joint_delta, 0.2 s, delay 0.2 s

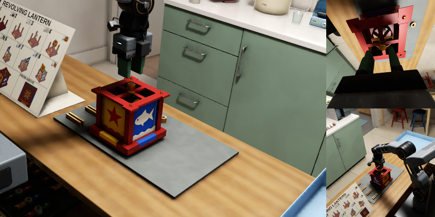R joints 9 24 98 1 58 -100, 521 -72 230, 0 1 -100, 100 1 0, 38. Torso joints 522. Base. Camera -194 -771 661, 69 55 -47, 66 -74 10

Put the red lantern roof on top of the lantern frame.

R499379592497532503545 B500500500
